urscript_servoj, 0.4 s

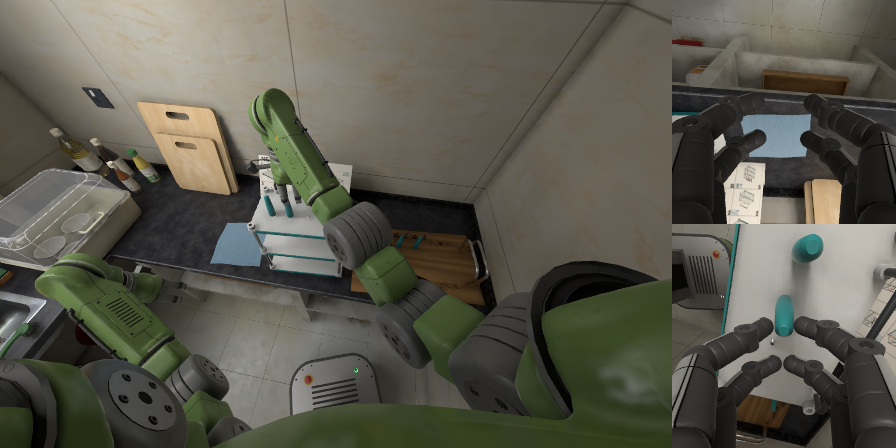R joints -26 34 61 19 115 154 137, 573 49 399, -1 0 -100, 100 6 -1, 16, tips 18 -16 147, 18 16 147, -18 7 144, -18 -10 145. L joints 44 -28 73 68 142 134 -15, 398 434 247, 22 -6 -97, 26 96 0, 32, tips 18 24 146, 18 -24 147, -18 -24 146, -18 24 146. Torso joints 838. Base. Camera 105 -10 897, 57 -9 -81, -16 -99 0
servoj([-0.4594, 0.5928, 1.0687, 0.3386, 2.0086, 2.6920, 2.3997]) # right
rq_move(222) # right
set_thumb([0.018, -0.016, 0.147]) # right
set_index([0.018, 0.016, 0.147]) # right
set_middle([-0.018, 0.007, 0.144]) # right
set_ring([-0.018, -0.010, 0.145]) # right
servoj([0.7632, -0.4889, 1.2768, 1.1925, 2.4698, 2.3472, -0.2634]) # left
rq_move(190) # left
set_thumb([0.018, 0.024, 0.146]) # left
set_index([0.018, -0.024, 0.147]) # left
set_middle([-0.018, -0.024, 0.146]) # left
set_ring([-0.018, 0.024, 0.146]) # left
set_torso([0.838])
set_base([0.000, 0.000, 0.0000])

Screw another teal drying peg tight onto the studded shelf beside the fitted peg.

servoj([-0.4625, 0.6948, 1.0620, 0.1819, 2.1488, 2.5188, 1.5762]) # right
rq_move(213) # right
set_thumb([0.018, -0.019, 0.147]) # right
set_index([0.018, 0.018, 0.147]) # right
set_middle([-0.018, 0.017, 0.146]) # right
set_ring([-0.018, -0.018, 0.146]) # right
servoj([0.7637, -0.4892, 1.2789, 1.1918, 2.4685, 2.3494, -0.2651]) # left
set_ring([-0.018, 0.023, 0.146]) # left
set_base([0.000, 0.000, -0.0002])
